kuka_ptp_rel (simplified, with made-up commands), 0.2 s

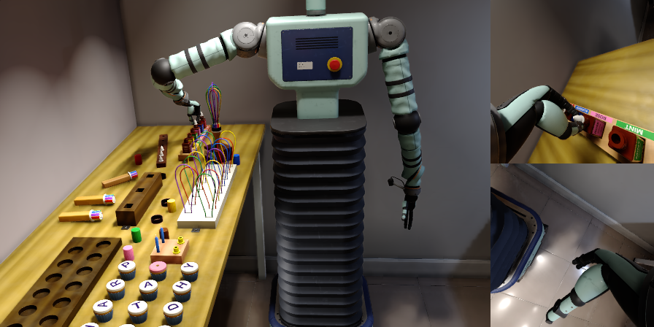R joints -11 13 0 46 34 -51 17, 55 -335 555, -67 24 -70, 64 -27 -72, 81, tips 13 -10 103, 18 89 104, 3 90 105. L joints -27 71 4 95 120 -45 -47, 293 510 915, 5 -2 -100, -85 52 -5, 4, tips 12 -26 104, 14 -49 105, 6 -37 53. Torso joints 369. Base. Camera -1852 30 1588, 92 12 -37, 10 -99 -6

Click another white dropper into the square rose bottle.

L: PTP_REL {A1 -1.61, A2 1.33, A3 1.68, A4 1.47, A5 0.58, A6 0.01, A7 1.09}
L: GRIP(6.6)
L: SET_thumb({thumb_x -0.2, thumb_y 2.5, thumb_z 0.4})
L: SET_index({index_x -0.6, index_y -2.1, index_z 0.2})
